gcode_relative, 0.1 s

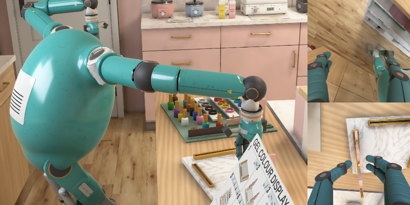R 215 -784 108, 4 7 -100, 28 96 8, 33, tips 0 -25 145, 12 25 146, -12 25 146. L 265 349 218, 0 0 -100, 0 -100 0, 126, tips 0 75 145, 12 -74 147, -12 -74 147. Base. Camera -642 -1681 750, 49 80 -34, 85 -53 -4

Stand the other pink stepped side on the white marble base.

T1 G91 G1 X6.9 Y19.6 Z11.8 A0.0 B0.0 C0.0 S38.0
